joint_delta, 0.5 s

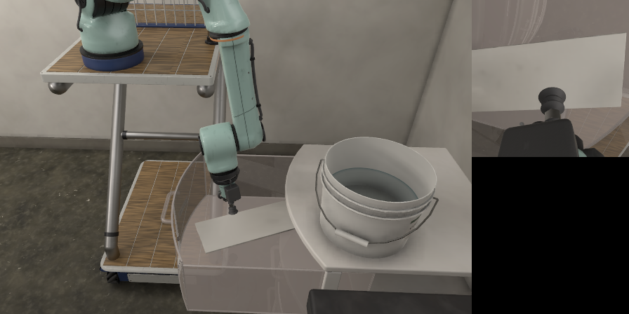R joints -48 69 6 104 37 -11 -15, 599 300 89, 17 19 -97, 47 -88 -9, 40. Camera 1288 336 769, -81 -3 -59, -4 100 0

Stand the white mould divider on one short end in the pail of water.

R492542490461502533509500
